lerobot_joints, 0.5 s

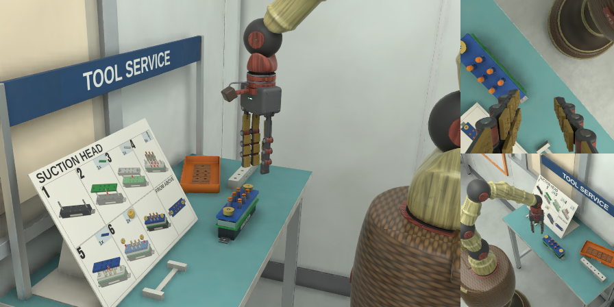R joints -2 -7 32 113 0 43 124, 443 16 214, -1 0 -100, -85 53 0, 44. Torso joints 251. Base. Camera 45 985 605, 41 -85 -34, -90 -44 3
{"j1.pos": -2.1, "j2.pos": -7.2, "j3.pos": 31.6, "j4.pos": 113.2, "j5.pos": 0.1, "j6.pos": 42.5, "j7.pos": 124.1, "grip.pos": 33, "t1.pos": 251.1, "forward.pos": 0.0, "left.pos": 0.0, "turn_left.pos": 0.0}

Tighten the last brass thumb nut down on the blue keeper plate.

{"done": true}
